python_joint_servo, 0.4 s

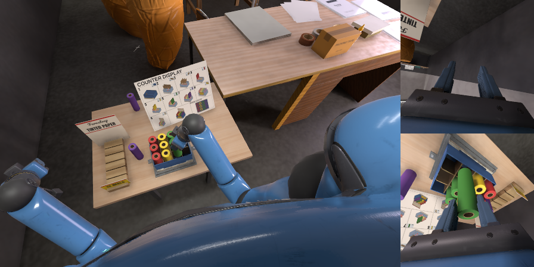R joints -19 1 123 10 -101 -21, 456 -44 1087, 29 28 -91, -69 72 0, 40. L joints 32 -3 133 0 -78 0, 475 458 1189, 68 41 -60, -52 86 0, 47. Torso joints 845. Base. Camera 95 -23 1755, 48 -17 -86, -34 -94 0
right.servo_j([-0.340, 0.018, 2.138, 0.172, -1.770, -0.359])
right.gripper.move(0.040)
left.servo_j([0.555, -0.046, 2.328, 0.008, -1.357, -0.008])
left.gripper.move(0.047)
torso.move(0.845)
base.move(0.000, 0.000, 0.000)

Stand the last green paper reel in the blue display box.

right.servo_j([-0.349, 0.026, 2.094, 0.167, -1.732, -0.357])
right.gripper.move(0.030)
left.servo_j([0.554, -0.047, 2.328, 0.008, -1.357, -0.008])
